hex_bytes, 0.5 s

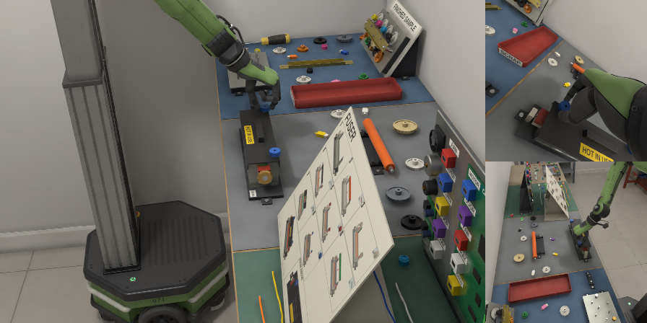R 11 743 1447, -1 100 2, 100 1 8, 10, tips 15 32 124, 15 68 125, 7 45 77, -10 40 69. Base. Camera 843, -3 53 85, 100 6 0

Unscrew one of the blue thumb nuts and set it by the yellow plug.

800800800800800800E097F47A380B80285380B800800800800800800800800800
